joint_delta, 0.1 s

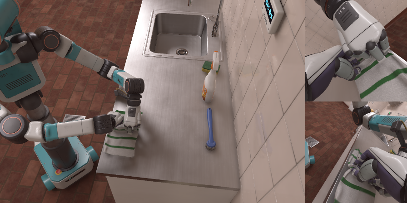R joints 76 -12 -85 53 109 -73 -72, 432 248 30, -1 1 -100, -64 77 2, 0, tips 16 43 119, 24 57 122, 6 56 122, -8 28 65, -17 30 56. L joints 18 39 2 104 64 -86 -32, 492 307 29, 2 -1 -100, -71 71 -2, 0, tips 16 -43 120, 24 -57 122, 6 -58 122, -8 -28 65, -17 -31 56. Torso joints 449. Camera 1073 -14 1052, -49 39 -78, 62 78 0

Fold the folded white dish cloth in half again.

R521501515522502487530500t501508497i499495498m500496498r500500499l500500501 L520518510516521470522500t500490496i499507498m500506497r500500499l501500501
